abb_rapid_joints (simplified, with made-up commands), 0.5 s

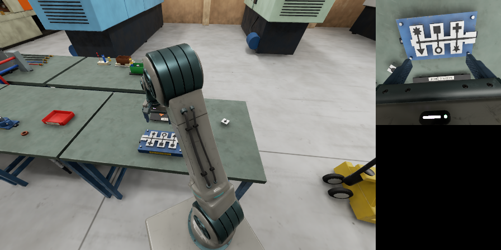R joints -14 24 -12 102 5 53 31, 558 41 207, 2 -1 -100, 50 86 0, 110. Torso joints 583. Base. Camera -2 118 735, 64 -28 -72, -40 -92 0
MoveAbsJ [-14.1,24.4,-11.6,101.7,5.4,53.5,30.7], v10, fine, tool0;
g_MoveTo 109.6;
Set_torso [582.7];
Set_base [0.0,0.0,0.0];

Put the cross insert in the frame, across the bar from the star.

MoveAbsJ [-13.6,24.4,-11.6,101.2,5.6,54.5,30.1], v10, fine, tool0;
